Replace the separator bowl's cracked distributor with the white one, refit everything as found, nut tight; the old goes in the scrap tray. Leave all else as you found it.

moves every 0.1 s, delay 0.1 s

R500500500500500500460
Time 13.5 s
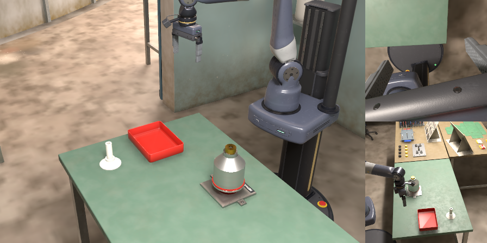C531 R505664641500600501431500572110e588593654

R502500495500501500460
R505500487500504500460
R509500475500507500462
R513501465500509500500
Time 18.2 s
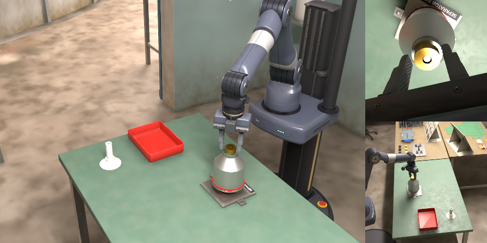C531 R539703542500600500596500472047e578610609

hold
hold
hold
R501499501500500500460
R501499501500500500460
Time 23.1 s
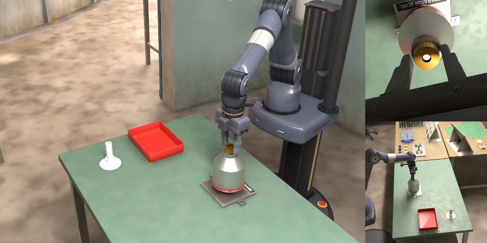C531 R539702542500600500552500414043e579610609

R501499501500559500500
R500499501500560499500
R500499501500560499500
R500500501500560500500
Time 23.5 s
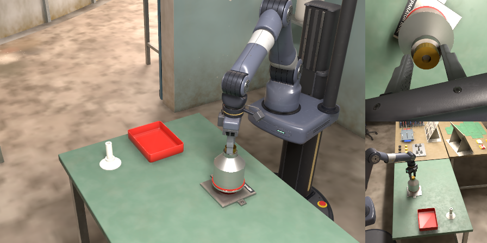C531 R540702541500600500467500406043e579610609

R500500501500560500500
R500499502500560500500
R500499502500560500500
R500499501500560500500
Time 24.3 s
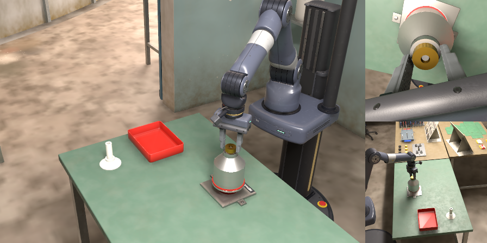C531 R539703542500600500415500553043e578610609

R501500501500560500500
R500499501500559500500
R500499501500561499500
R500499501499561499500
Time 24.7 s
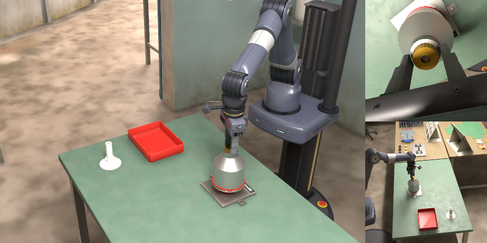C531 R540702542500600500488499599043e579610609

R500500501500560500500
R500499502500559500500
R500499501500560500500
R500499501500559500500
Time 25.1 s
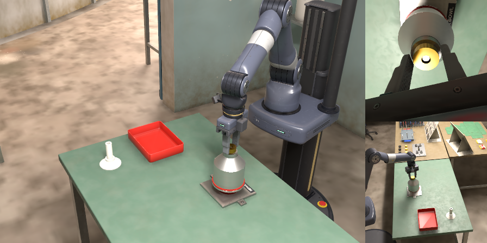C531 R540703542500600500571500570043e579610609

R500500501500554500460
R500500501500530500460
R500499501500498500460
R500499501499469500500
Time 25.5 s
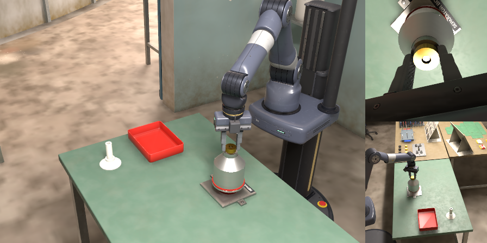C531 R540703542500600500600500507036e579610609

R500499501499449500500
R500499501500441501500
R500499501500441501500
R500499501500439501500
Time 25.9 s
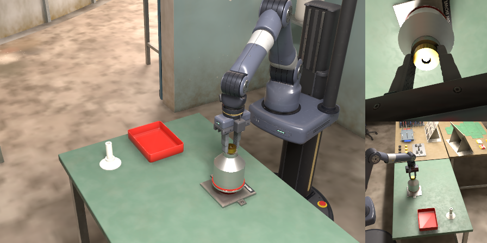C531 R539703542500600500576500565035e578610609

R500498501500439501500
R500498501499441500500
R500498502499440500500
R500498502499440500500
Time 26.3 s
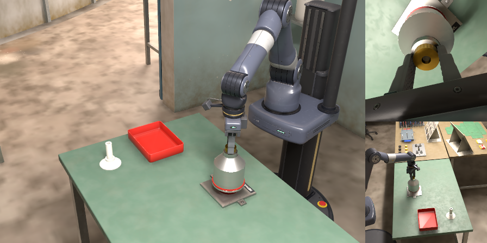C531 R539703541500600500495500600035e578610609

R501498502499440501500
R501498502499441501500
R500498502500441500500
R500498502500440500500
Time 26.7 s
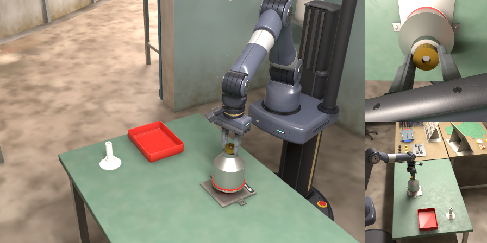C531 R539702541499600500419500559035e579610609

R500498502500440500500
R500498502500440500500
R500498502500440501500
R500498502500441501500
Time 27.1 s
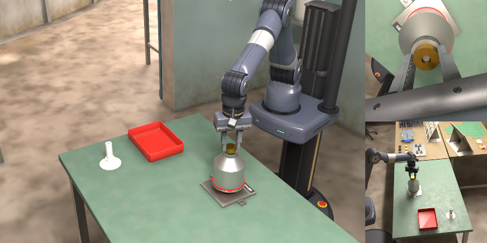C531 R540702541500600500404500473035e579610609

R500498502500441501500
R499498502500440501500
R499497502500440501500
R499497502499441501500
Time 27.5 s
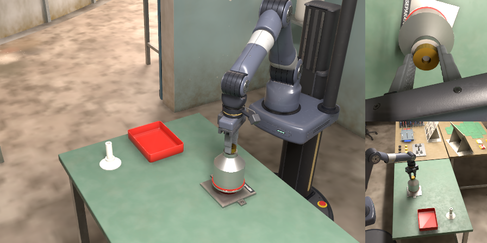C531 R540702541501600500461501408035e578610609

R499497502499441501500
R499497502499440501500
R499497502499444501500
R499497501499465501500
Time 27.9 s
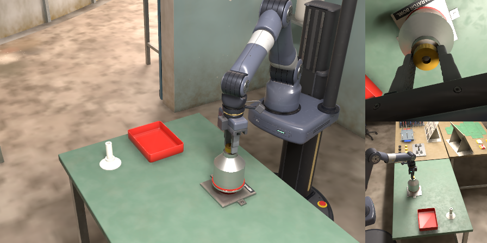C531 R540702542500600501548500412035e579610609

hold
R499497501499498500500
hold
hold
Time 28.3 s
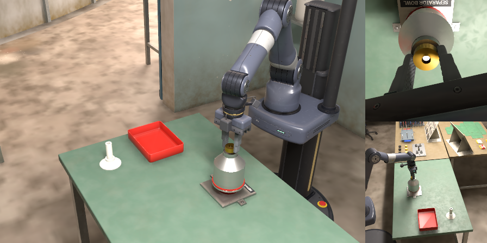C531 R540702542500600501573500431035e579610609

R499497501499507500510
R499497501499516500508
R500498501499534500500
R501500501500551500500
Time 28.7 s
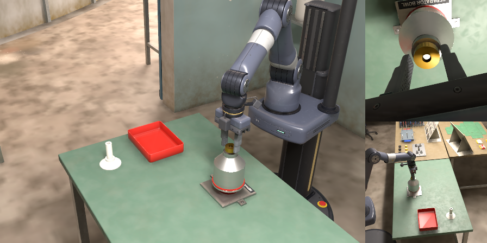C531 R539702542500600500560500420043e579610609

R500500501500559500500
R500499501500560499500
R500499502500560499500
R500499501500560500500
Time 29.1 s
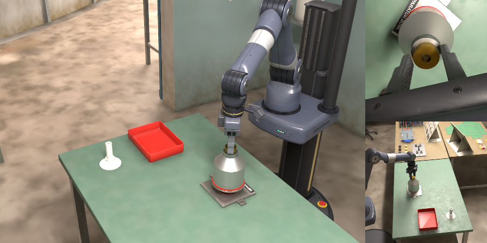C531 R539702542500600500477500403043e579610609

R500500501500559500500
R501500501500560500500
R500499501500561500500
R500499501500559500500
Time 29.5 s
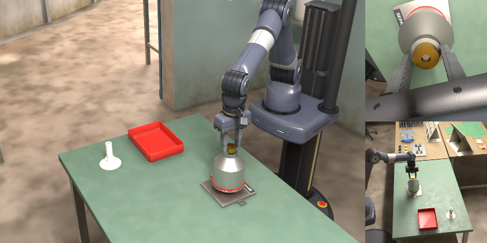C531 R539702542500600500410500457043e579610609

R500499501500559499500
R500500501500560499500
R500500501500560500500
R500499501500561500500
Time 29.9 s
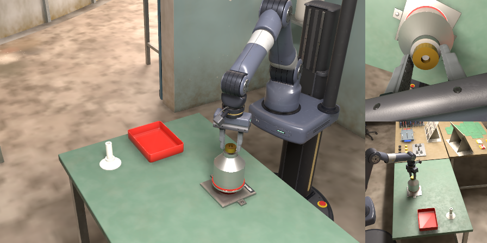C531 R539702541500600500410500543043e578610609

R501499502499560500500
R500499502499560500500
R500499501500559500500
R500499501500560499500
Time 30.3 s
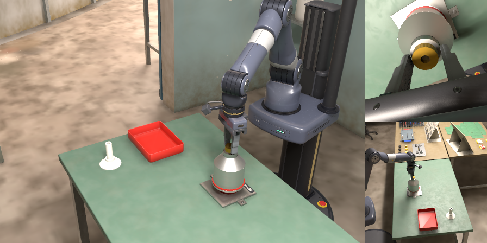C531 R539702542500600500478500598043e579610610

R501500501500560499500
R500499501500560500500
R500499501500560500500
R500499501500560500500
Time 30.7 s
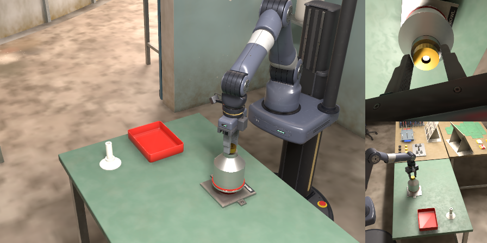C531 R539702542500600500563500578043e579610609

R500500501500560500500
R500500501500555500460
R500499501499529500460
R500499501499497500460
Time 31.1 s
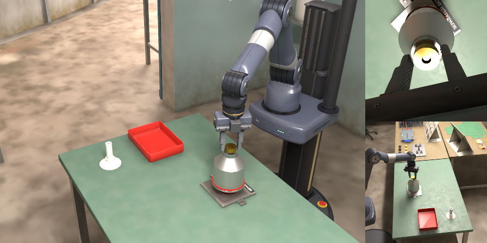C531 R539702541500600500600500508039e579610609

R500499501500469500465
R500499501500450500500
R500499501500442500500
R500499502500440501500
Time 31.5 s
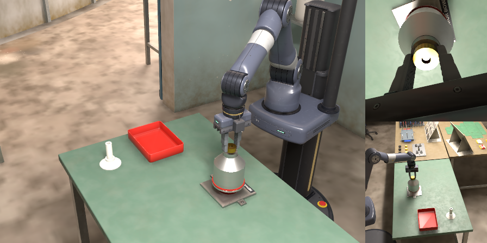C531 R539702541500600500582500557035e579610609

R500498502500440501500
R500498502500440500500
R500498502500440500500
R500498502500440500500
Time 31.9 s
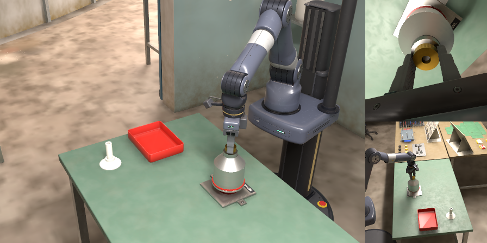C531 R539702541500600500507500600035e579610609

R500498502500440500500
R500498502499440501500
R500498502499440501500
R500498502500440500500
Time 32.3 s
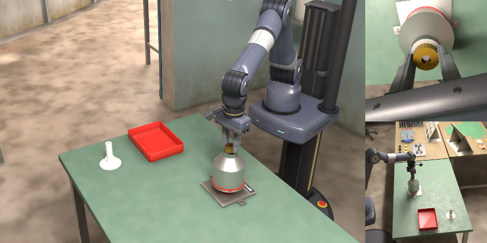C531 R539702541500600500426500567035e579610609

R500498502500440500500
R500498502500440500500
R500498502500440500500
R500498502500439501500
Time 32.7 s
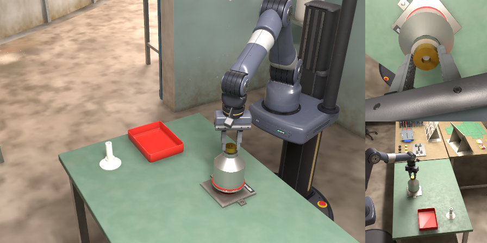C531 R540702541500600500401500484035e579610609

R500498502500440501500
R500498502500440501500
R500497502500440501500
R500497502500440501500
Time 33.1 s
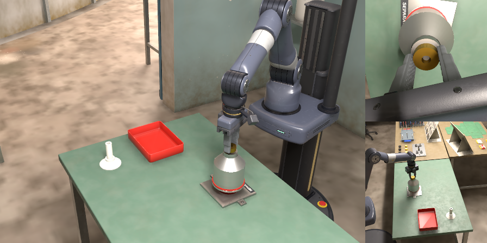C531 R540702541500600500451500413035e579610609

R500497502499440501500
R500497502499440501500
R500497502499440500500
R500497502500445500500
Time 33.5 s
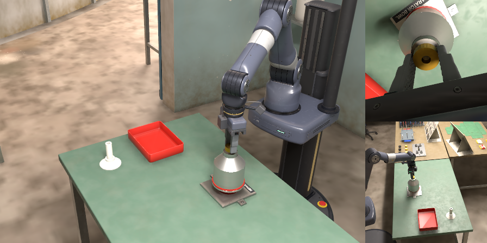C531 R540702541500600500537500407035e579610609

R500497502500465500500
R500497502499487500500
hold
hold
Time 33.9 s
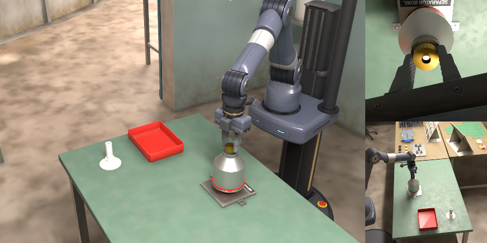C531 R540702541500600500572500431035e579610610

R500499501500500500500
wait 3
R500498502500507500510
R500497502500516500508
R500498501500534500500
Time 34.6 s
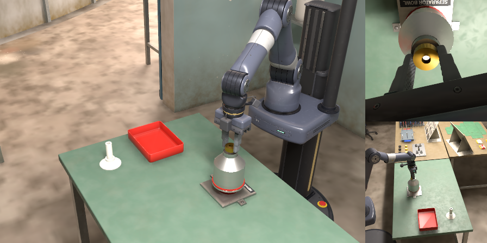C531 R540702542500600500570500428039e579610610

R500499501500550500500
R500500501500558500500
R500499501500559500500
R500499501500560500500
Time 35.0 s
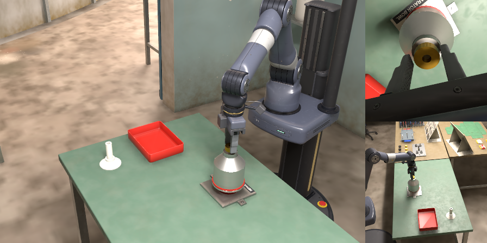C531 R539701542500600500511500401043e579610610

R500499501499560500500
R500500501499559500500
R500500501500559499500
R500500501500561499500
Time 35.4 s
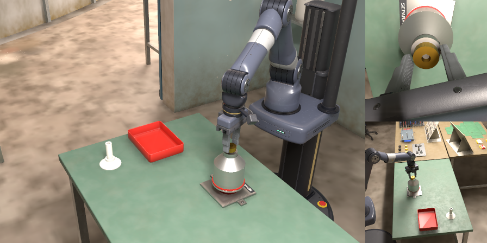C531 R539701542499600500430499429043e579609610

R500499501500560499500
R501499502500560500500
R500499502500560500500
R500499501500560500500
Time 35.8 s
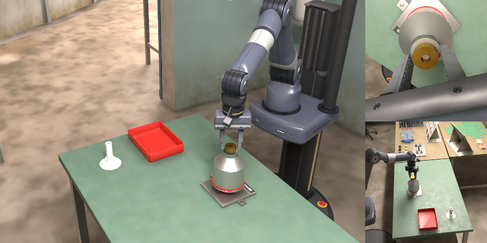C531 R539702542500600500401500511043e579610610

R500499501500560499500
R501500501500560499500
R500500501500561500500
R500499501500559500500
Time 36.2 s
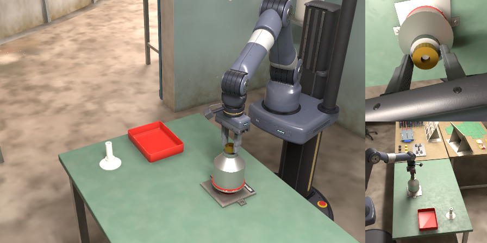C531 R540702542500600500447500585043e579610610

R500499501499559500500
R500499501499559500500
R500499501500561500500
R500499501500560499500
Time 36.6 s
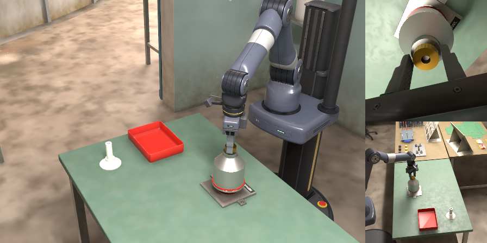C531 R539702542500600500533500594043e579610610

R500500501500559499500
R500500502500560500500
R500499501500554500460
R501499501500529500460
